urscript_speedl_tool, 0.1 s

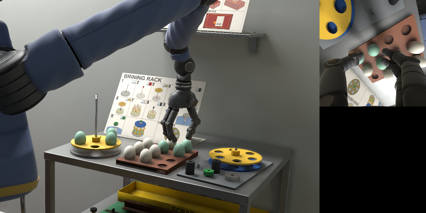R 98 458 1751, 0 100 0, -88 0 -48, 48, tips 0 -36 176, 15 35 178, -15 35 178. Base. Camera 1358, 1 20 98, 100 -4 0

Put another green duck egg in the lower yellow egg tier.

speedl(in_tool([-0.003, -0.004, 0.072, 0.00, 0.00, 0.00]), a=5)
rq_move(175)
set_thumb([0.000, 0.000, 0.000])
set_index([0.000, 0.000, 0.000])
set_middle([0.000, 0.000, 0.000])
set_base([0.000, 0.000, 0.00])
